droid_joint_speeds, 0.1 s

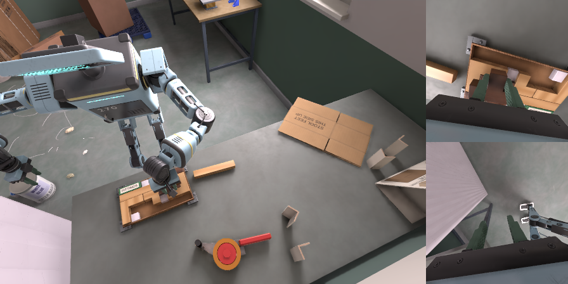R joints -18 94 41 125 89 -85 128, 373 -422 902, 0 -1 -100, -100 0 0, 44. L joints 99 34 -66 86 -106 102 60, 572 211 895, 0 0 -100, 22 -98 0, 34. Torso joints 395. Base. Camera 939 385 1731, -56 6 -82, 20 98 -6

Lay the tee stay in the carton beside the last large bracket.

[0.00, 0.00, 0.00, 0.00, 0.00, 0.00, 0.00, 0.60, 0.14, -0.73, -0.14, -0.71, -0.16, -0.10, -0.03, 0.99, 0.000, 0.000, 0.000, 0.00]
